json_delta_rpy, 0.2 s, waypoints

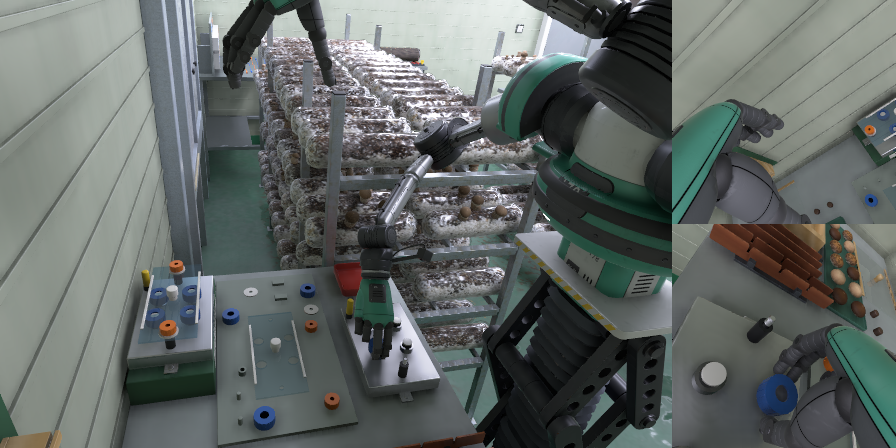R 325 -125 56, 0 0 -100, 22 98 0, 41, tips 15 18 124, 24 74 125, 6 75 125, -10 40 63, -22 40 55. L 533 -51 605, 0 0 -100, -100 0 0, 96, tips 15 12 123, 21 -106 124, 4 -106 125, -13 -107 122, -28 -104 102. Base. Camera 603 526 720, -22 -85 -48, -97 22 6

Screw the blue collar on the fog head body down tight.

{"right": {"position": {"x": -0.8, "y": 1.2, "z": 1.7}, "rotation": {"roll": 0.5, "pitch": -0.2, "yaw": 26.0}, "thumb": {"thumb_x": -0.2, "thumb_y": 0.0, "thumb_z": -0.1}, "index": {"index_x": 0.0, "index_y": 0.1, "index_z": 0.0}, "middle": {"middle_x": 0.0, "middle_y": 0.1, "middle_z": 0.0}, "ring": {"ring_x": 0.0, "ring_y": 0.0, "ring_z": 2.0}, "little": {"little_x": 0.4, "little_y": -0.3, "little_z": 1.2}}, "left": {"position": {"x": -0.1, "y": 0.5, "z": 0.1}}, "base": {"forward": 0.1, "left": -0.1, "turn_left": 0.0}}
